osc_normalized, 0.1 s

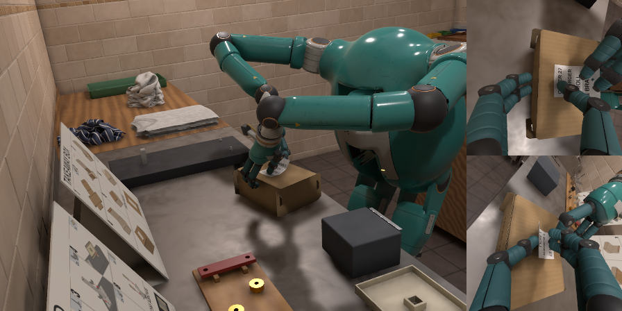R 450 -15 110, 47 72 -50, 73 0 69, 15, tips 0 -17 145, 12 15 147, -12 15 147. L 525 3 87, -20 -49 -85, -98 2 21, 40, tips 0 29 145, 12 -28 146, -12 -28 147. Base. Camera 1151 813 542, -52 -77 -36, -81 59 -10

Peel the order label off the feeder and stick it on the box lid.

[0.000, 0.003, -0.009, 0.005, 0.182, 0.001, 0.77, 0.000, 0.000, 0.000, 0.000, 0.000, 0.000, 0.000, 0.000, 0.000, 0.000, 0.000, 0.000, 0.000, 0.000, 0.000, 0.36, 0.000, 0.000, 0.000, 0.000, 0.000, 0.000, 0.000, 0.000, 0.000, 0.000, 0.000, 0.000]
